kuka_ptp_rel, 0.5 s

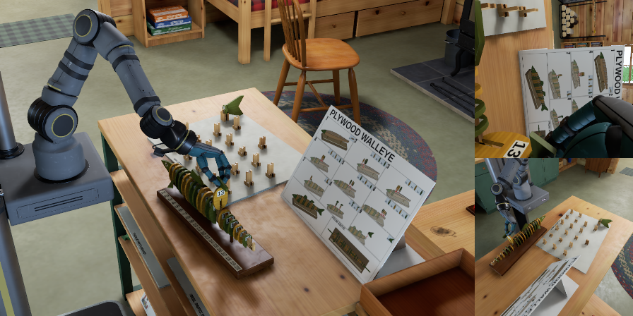R joints -18 31 -78 124 106 41 -155, 388 -343 179, 12 -62 -78, 98 18 1, 1, tips 12 32 104, 17 46 105, 4 46 105. Torso joints 582. Base. Camera -128 -1521 1059, 36 76 -53, 90 -43 0

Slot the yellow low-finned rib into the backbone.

PTP_REL {A1 1.87, A2 1.64, A3 2.20, A4 0.74, A5 3.57, A6 0.93, A7 -2.82}
GRIP(0.0)
